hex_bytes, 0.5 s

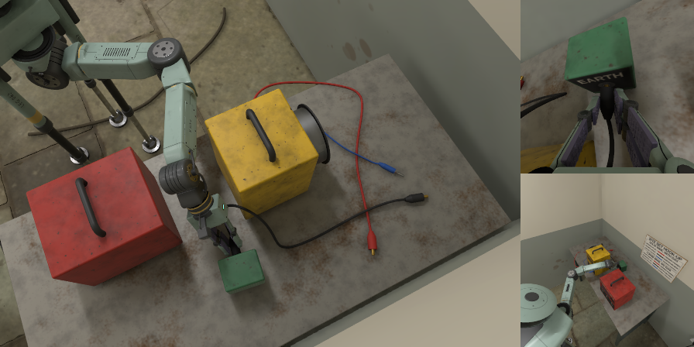R -89 1017 184, 42 79 -46, -91 34 -25, 23. Base. Camera 1082, -1 94 35, 100 1 0

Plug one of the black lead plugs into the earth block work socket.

8857F985E800800800FFF800800800
